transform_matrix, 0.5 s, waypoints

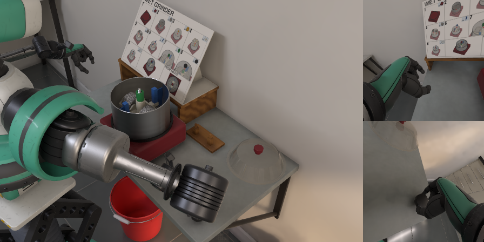R 315 -366 31, 0 0 -100, 64 -77 -1, 24, tips 15 19 124, 15 72 125, 6 43 68, -10 40 61, -21 39 55. L 527 320 196, 31 -29 -91, -92 -33 -20, 24, tips 15 -20 124, 15 -74 125, 6 -43 74, -10 -41 66, -21 -39 60. Base. Camera -284 -747 1050, 60 45 -67, 60 -80 0
right matrix: 0.766 0.643 -0.005 0.315 0.643 -0.766 0.003 -0.366 -0.002 -0.005 -1.000 0.031; gripper: 0.024; thumb: 0.015 0.019 0.124; index: 0.015 0.072 0.125; middle: 0.006 0.043 0.068; ring: -0.010 0.040 0.061; little: -0.021 0.039 0.055
left matrix: 0.241 -0.921 0.306 0.527 -0.897 -0.332 -0.292 0.320 0.370 -0.204 -0.906 0.196; gripper: 0.024; thumb: 0.015 -0.020 0.124; index: 0.015 -0.074 0.125; middle: 0.006 -0.043 0.074; ring: -0.010 -0.041 0.066; little: -0.021 -0.039 0.060
base: 0.000 0.000 0.000

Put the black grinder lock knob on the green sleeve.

right matrix: 0.659 0.752 -0.006 0.321 0.752 -0.659 0.002 -0.358 -0.002 -0.006 -1.000 0.081; gripper: 0.009; thumb: 0.016 0.030 0.122; index: 0.017 0.061 0.123; middle: 0.006 0.044 0.063; ring: -0.010 0.041 0.058; little: -0.021 0.040 0.052
